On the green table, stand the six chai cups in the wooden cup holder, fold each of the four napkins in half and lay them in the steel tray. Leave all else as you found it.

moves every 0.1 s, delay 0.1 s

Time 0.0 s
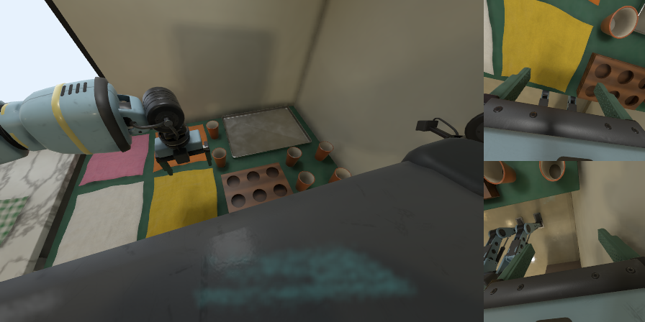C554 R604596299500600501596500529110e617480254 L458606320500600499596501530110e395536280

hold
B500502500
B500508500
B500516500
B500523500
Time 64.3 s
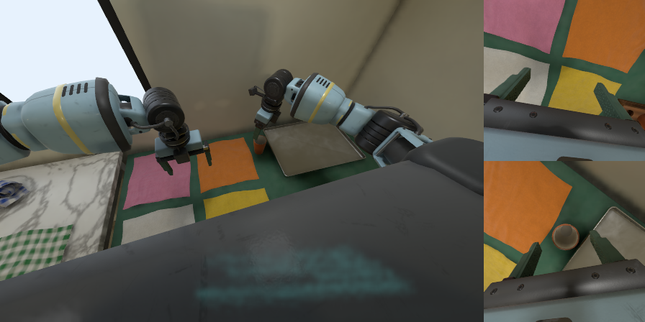C554 R518618376483598510550500586084e586568321 L458606321500600499596501530110e395537280

R500506500
R500513500
R500519500
R500521500
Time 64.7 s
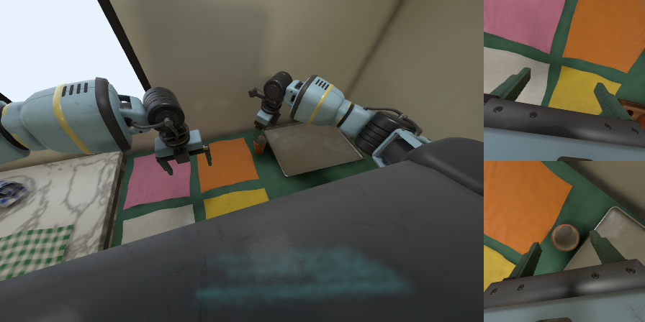C554 R518620376483598510550500586084e586569320 L458606321500600499596501530110e395537280

R500523499
R500523500
R500522500
R500522500
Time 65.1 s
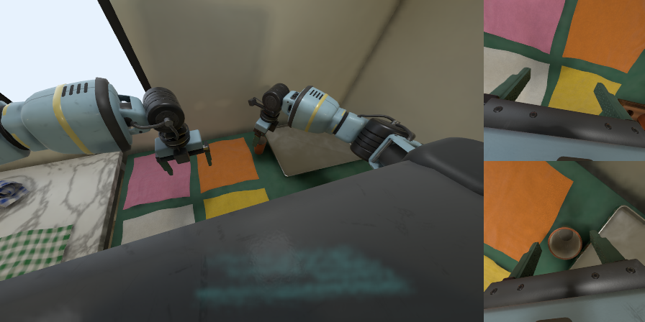C554 R518630376483598510550500586084e585573319 L458606321500600499596501530110e395537280

R500518500
R499514500
R500507500
hold
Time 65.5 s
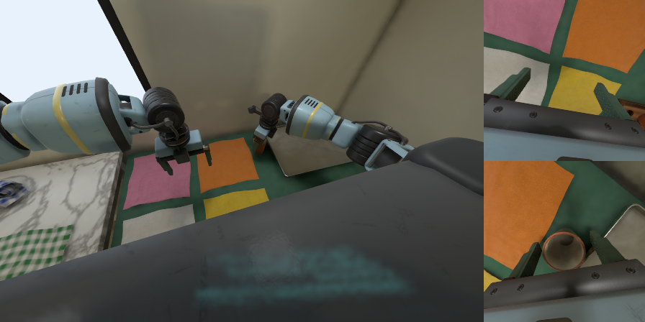C554 R518638376483598510550500586084e583577318 L458606321500600499596501530110e395537280

hold
hold
R500500500500500500497
hold
R500500500500500500497
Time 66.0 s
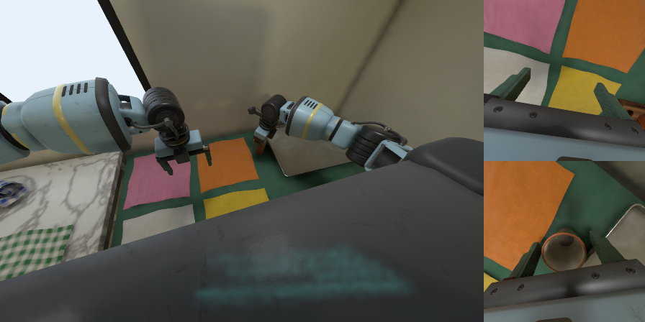C554 R518638375483598510550500586081e583577318 L458606321500600499596501530110e395537280

hold
R500500500500500500497
hold
R500500500500500500497
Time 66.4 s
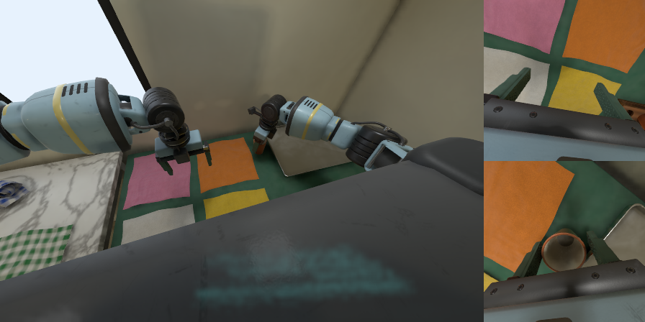C554 R518638375483598510550500586075e583577318 L458606321500600499596501530110e395537280

hold
R500500500500500500497
hold
R500500500500500500497
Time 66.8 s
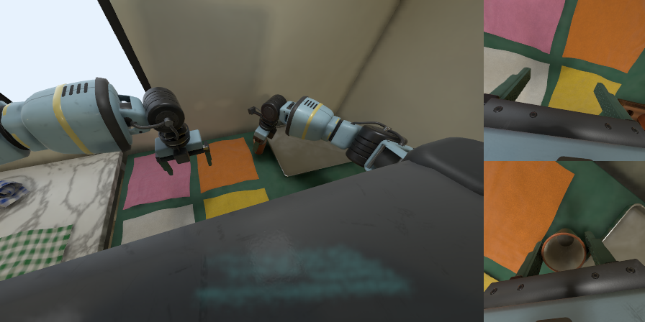C554 R518638375483598510550500586069e583577318 L458606321500600499596501530110e395537280

hold
R500500500500500500497
hold
R500500500500500500497
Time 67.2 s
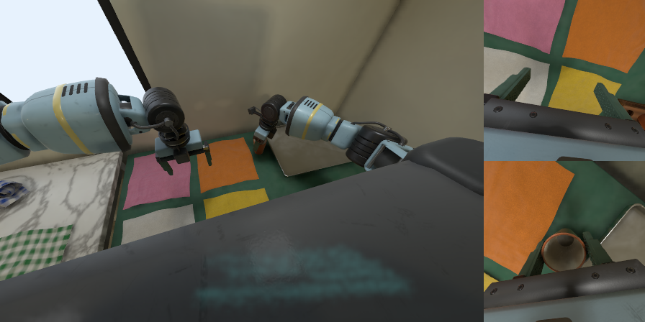C554 R518638375483598510550500586063e583577318 L458606321500600499596501530110e395537280

hold
R500500500500500500497
hold
R500500500500500500497
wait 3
R500493500
R500485500
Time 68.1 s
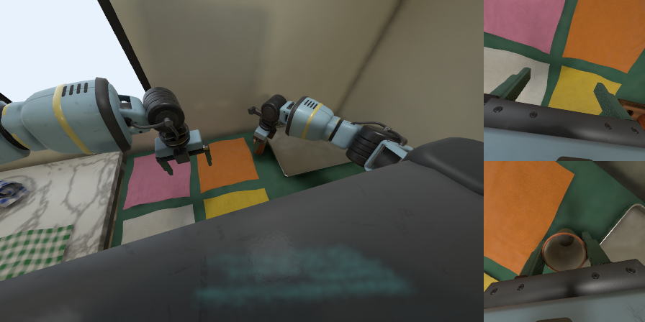C554 R518638375483598510550500586059e583577318 L458606321500600499596501530110e395537280

R500475500
R500469500
R500467499500499501500
R501470496500498501500e509486503
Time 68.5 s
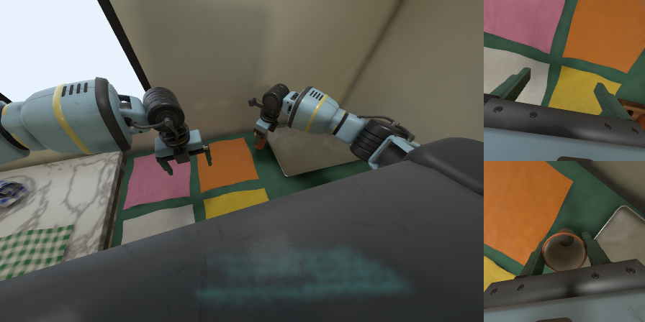C554 R518627375483598510550500586059e585573319 L458606321500600499596501530110e395537280

R504478489500493500500
R507487481500488500500
R509495474500484500500
R511499470500482500500
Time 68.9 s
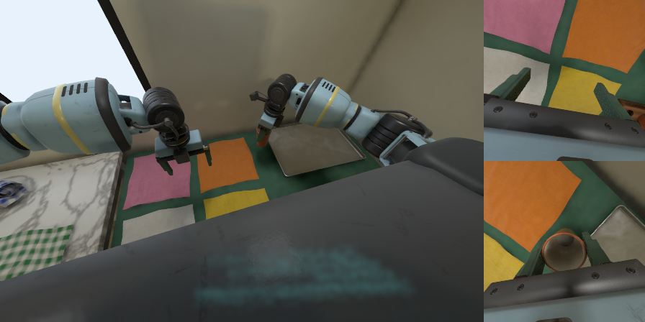C554 R520619369481598508539500592059e591569319 L458606321500600499596500530110e395537280

R512500469500481500500
R511500469499481500500
R511499470499481500500
R511499470499481500500
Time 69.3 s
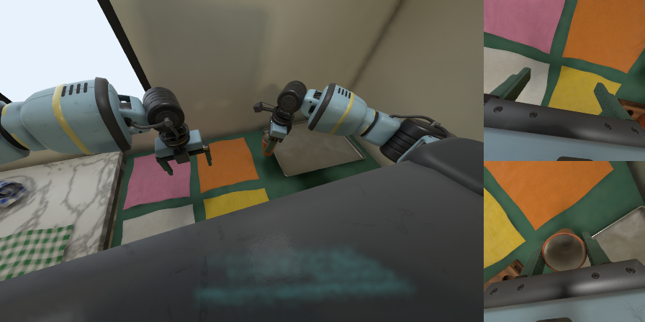C554 R525619356480598503511500599059e600569314 L458606321500600499596500530110e395537280

R512500469500481500500
R511500469500481500500
R512499469499481500500
R512499470499481500500
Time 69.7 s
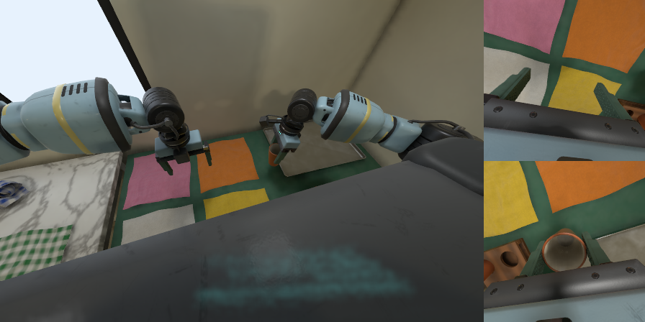C554 R529619343480598497483499598059e608568309 L458606321500600499596500530110e395537280

R512499470500481500500
R511500469500481500500e515492490
R511500469499482500500e514491490
R512499470499482500500
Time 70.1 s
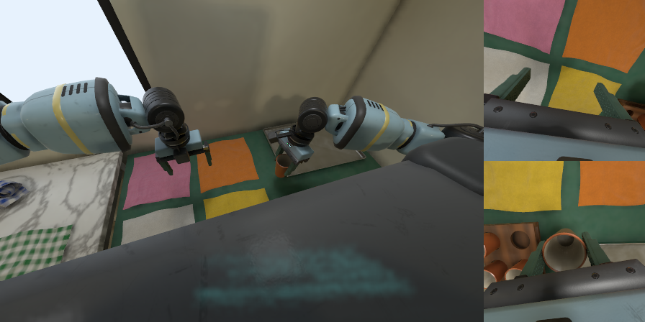C554 R535618329482598492456499590059e615565304 L458606321500600499596500530110e395537280

R512500470500481500500
R512500469500481500500
R512499470500481500500
R512499470499481500500
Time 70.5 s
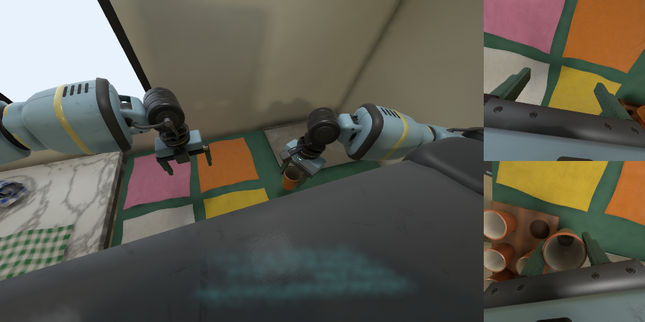C554 R540619316485598487432499574059e621562300 L458606321500600499596501530110e395537280

R511500471499482500500
R510501474500484500500
R508505480500488500500
R505509487500493500500
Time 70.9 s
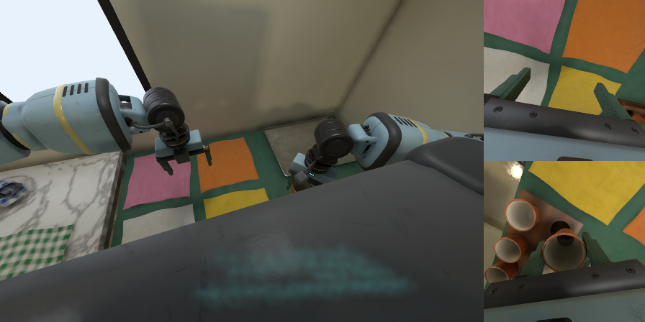C554 R544619305489598484416499554059e625560295 L458606321500600499596500530110e395537280

R503512493
R502512496
R501508498
hold
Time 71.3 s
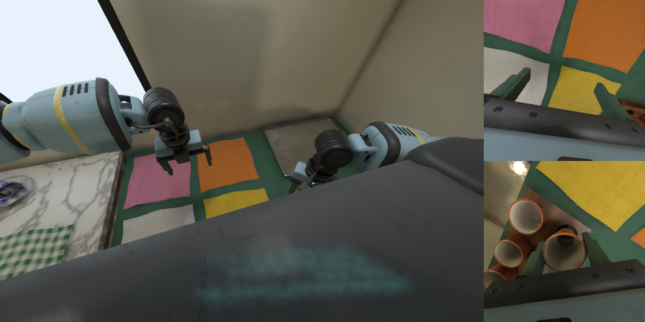C554 R546624302489598483414499550059e626561293 L458606321500600499596501530110e395537280

hold
hold
R499505501500499499500
R498510501
R498513500
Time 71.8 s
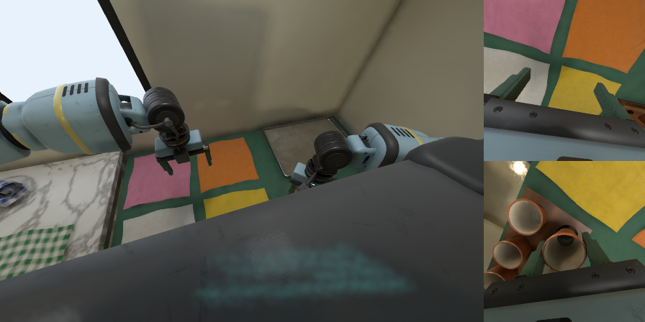C554 R546624302489598483414499551059e626562294 L458606321500600499596501530110e395537280

R499514500
R500515500
R500514500
R500513500
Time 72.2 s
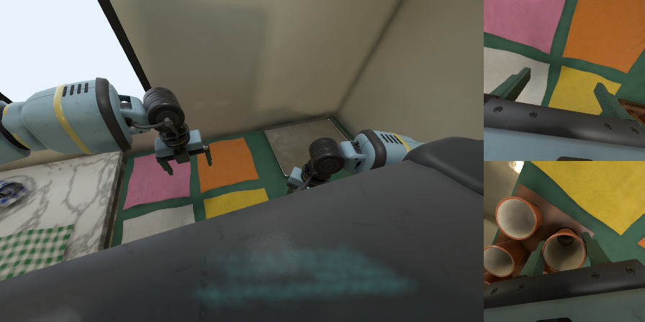C554 R545631302490598483413500550059e625565294 L458606321500600499596501530110e395537280

R500511500
R500506500
hold
R500502500
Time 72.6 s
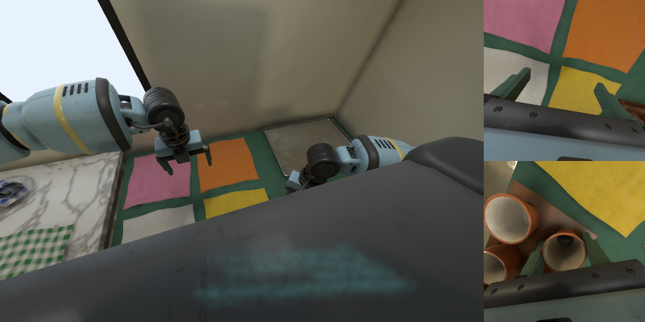C554 R545635302490598483413500550060e624566294 L458606321500600499596501530110e395537280

hold
R500502500499500500517
hold
hold
hold
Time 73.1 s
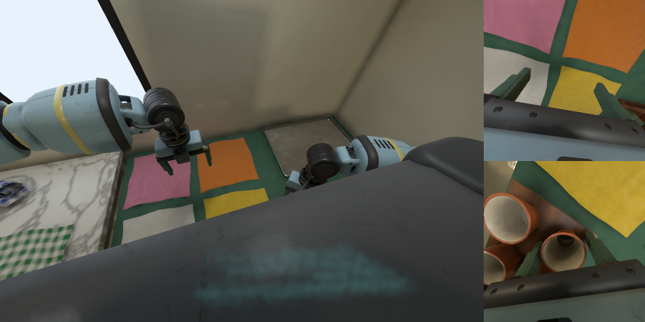C554 R545636302490598482413500550077e624567294 L458606321500600499596501530110e395537280

hold
hold
R500493500 L500500501500498500460
R500485500 L500501502500495500460
R500477500 L500502503500493500460
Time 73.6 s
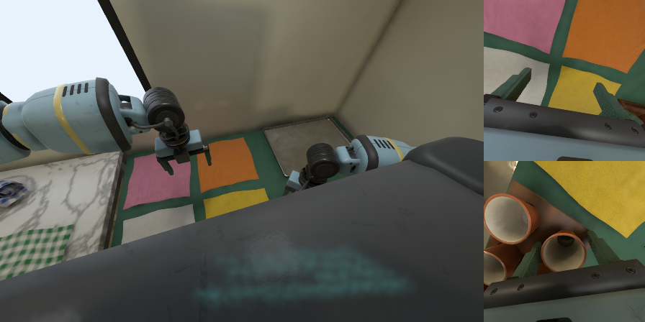C554 R545635302490598482413500550077e624566294 L458606321500600499595501531101e395537280

R500472500 L500503504500491500472
R499471500501501500500 L500503505501489500500
R497473503501502500500 L500503506501488500500
R493481510501504499500 L500504508500487500500
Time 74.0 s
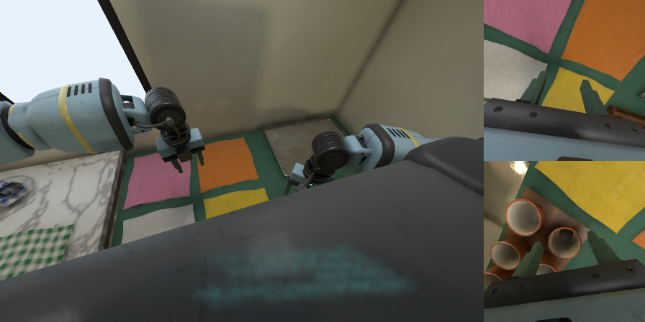C554 R545624302490598483414500550077e625562294 L458607323500600500590500543058e396538281

R489491516501506498500e488502515 L499505509500486499500
R485498522501508498500 L499507510500484499500
R483502524501510498500 L499507511500483500500
R483502525502510498500 L499506512500482500500
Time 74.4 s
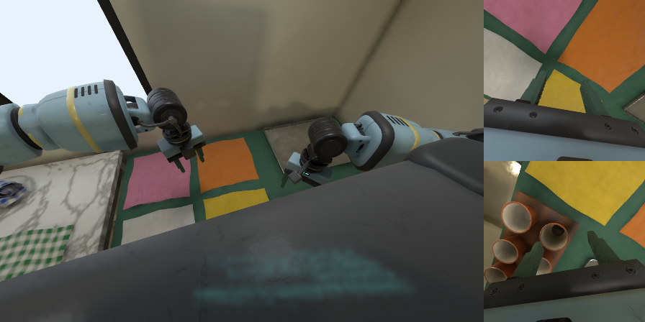C554 R541618307491599485418501558077e621562299 L457609326500600500579500561058e397539281

R483503525502510498500 L499507511500482500500
R483503525502510498500 L499508511500483500500
R483503525502510498500 L499507511500483500500
R483503525502510498500 L499507511500483500500
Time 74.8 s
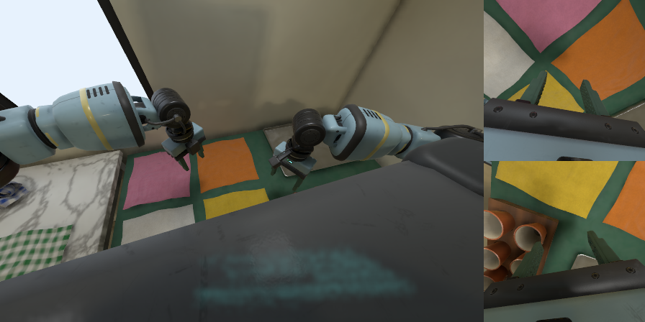C554 R533619318492599489428502569077e613567306 L457612331500600500560500580058e400541283

R483503524502510498500 L500507511500483500500
R484503524502510498500 L500507511500483500500
R484503525502510498500 L499507511501482500500
R483502525502510498500 L499507511501482500500
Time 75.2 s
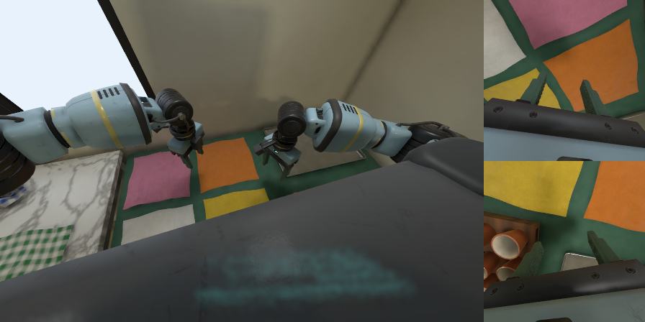C554 R526620329494599492439502580077e603570311 L457615336500600499537501593058e403544284

R483502525502510498500 L499507511500483500500
R483503524502510498500 L499507511500483500500
R483503525502510498500 L499508511500483500500
R483502525503510498500e476498510 L499508511500483500500
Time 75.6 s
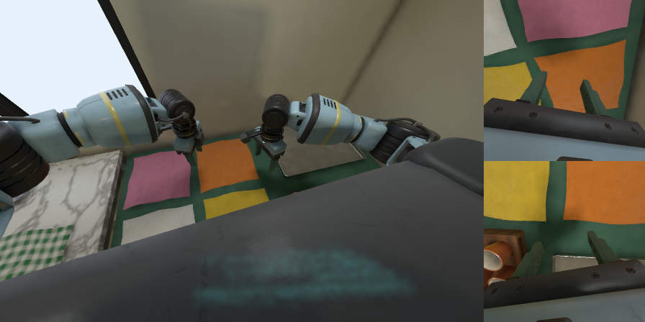C554 R519622340496600495452502588077e594571316 L456619341500600500512500599058e406546286

R484502524503510498500e477497510 L499507511500483500500
R484503524502510498500 L499507511500483500500
R484506523501509498500 L499509510500484500500
R486508521502507499500 L500511509501488500500
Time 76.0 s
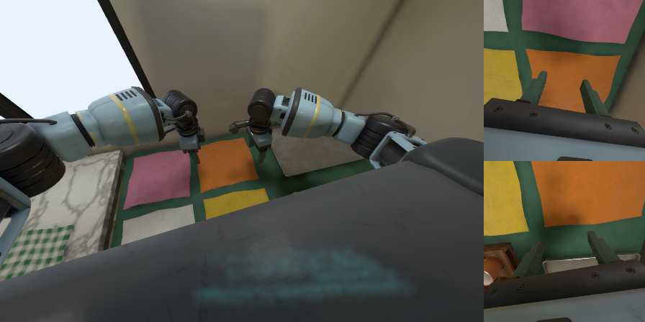C554 R511623350499600498466501594077e583571321 L456622345500600499486501599058e410549287

R489513517502504499500 L500515508501493500500
R491519515 L500521507500497500500
R492523514 L500524506500499500500
R492525513 L500525506
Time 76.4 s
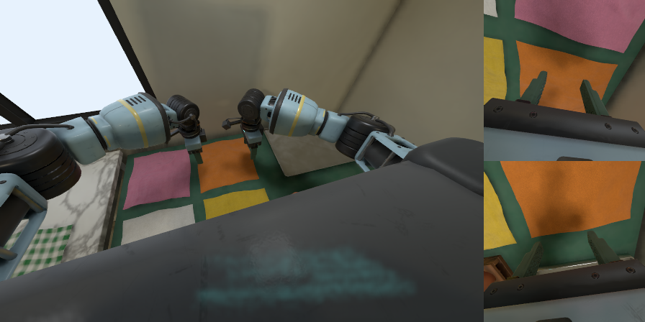C554 R506628358500600500473500596077e574572322 L456628349500600500473500596058e414553288

R492524512 L500523506
R494519510 L500519504
R496513507 L500513503
R498506504 L500507502
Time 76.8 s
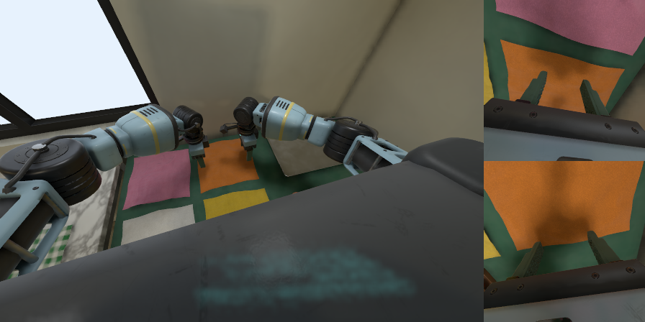C554 R503638363500600500473500596077e567576321 L456638351500600500473500596058e419559288

hold
R500500500 L500500500
hold
R500501500500500500497 L500500500
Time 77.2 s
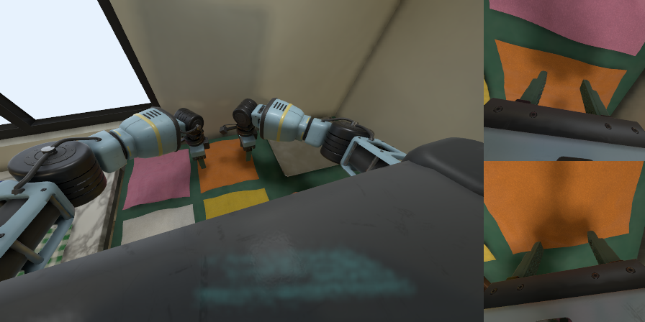C554 R502640364500600500473500596077e566576321 L456640351500600500473500596058e420560288

R500505500 L500505499
R500511501500501500497 L500511498
R500514501500501500497 L499515498500500499500
R499514501500501501497 L499514498
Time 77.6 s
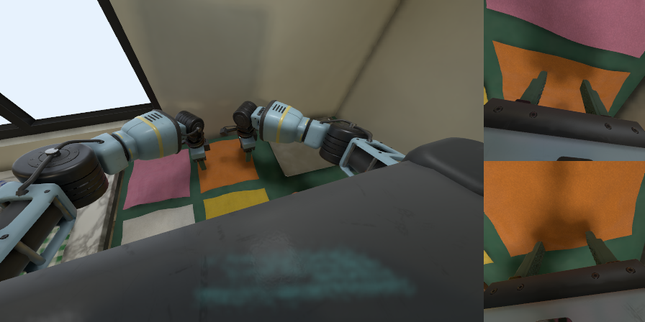C554 R503643365500600500473500596070e565577321 L456643351500600500473500596058e420561288

R499511500500500501497 L499511499
R500508500500500500497 L500508499
R501506500500500500497 L501506500
R500505500500500500497 L501505500
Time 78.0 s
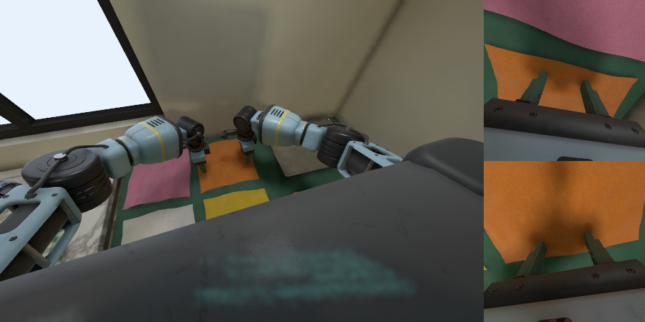C554 R502647365500600500474500597064e564579320 L455648350500600500473500596058e421564288

R500505500500500500497 L500505500
R500505500500500500497 L499505500
R500503500500500500497
L500501500
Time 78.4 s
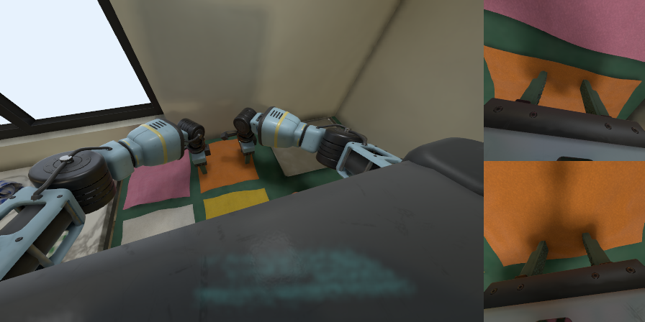C554 R502649365500600500474500597059e564580320 L455650351500600500473500596058e422565288

R500502500500500500497
hold
hold
L500501500
L500502500
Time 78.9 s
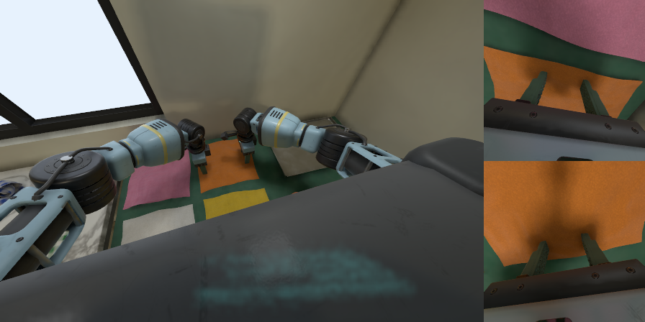C554 R502649365500600500474500597056e564580320 L455650350500600500473500596058e422566287

hold
hold
R500502500500500500497 L500501501500500500497
hold
R500502500500500500497 L500501500500499500497
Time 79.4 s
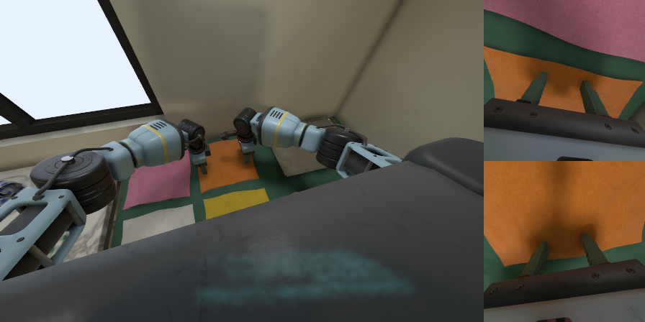C554 R502649365500600500474500597056e564580320 L455650350500600500473500596057e423566288

hold
R500502500500500500497 L500501501500500500497
hold
R500502500500500500497 L500501500500500500497
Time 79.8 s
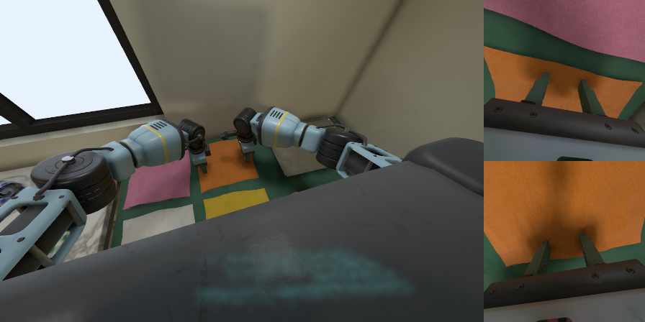C554 R502649365500600500474500597049e564580320 L455650351500600500473500596050e423566288

hold
R500502500500500500497 L500501500500500500497
hold
R500502500500500500497 L500501501500500500497
